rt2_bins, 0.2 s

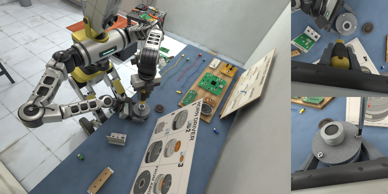R 440 -51 804, 57 66 -50, 76 -65 0, 92. L 466 -83 995, 0 -1 -100, 39 92 -1, 32. Base. Camera 749 -440 1538, -39 51 -77, 71 69 10

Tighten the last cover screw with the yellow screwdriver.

0 128 128 128 128 128 128 51 128 128 128 128 128 219 214 128 128 128
